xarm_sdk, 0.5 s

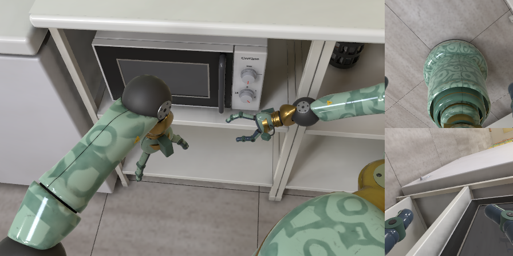R 441 -161 657, 57 71 -41, 48 11 87, 52, tips 0 -31 96, 0 31 97. L 378 71 856, 0 0 -100, 0 -100 0, 83, tips 0 50 96, 0 -49 97. Camera 75 202 1430, 47 -31 -83, -61 -79 -5
right.set_servo_cartesian([441.3, -160.9, 657.5, 115.0, -15.9, 133.9])
right.set_gripper_position(527)
right.move_thumb(0.0, -31.4, 95.9)
right.move_index(0.0, 31.1, 96.8)
left.set_servo_cartesian([378.5, 71.1, 855.6, -179.9, 0.1, 0.1])
left.set_gripper_position(850)
left.move_thumb(0.0, 49.7, 96.4)
left.move_index(0.0, -49.3, 96.7)

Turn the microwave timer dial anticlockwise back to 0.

right.set_servo_cartesian([463.0, -181.6, 634.3, 109.6, -25.7, 115.9])
right.move_thumb(0.0, -31.0, 96.2)
right.move_index(0.0, 31.3, 96.6)
left.set_servo_cartesian([378.6, 71.1, 855.5, -179.9, 0.1, 0.0])
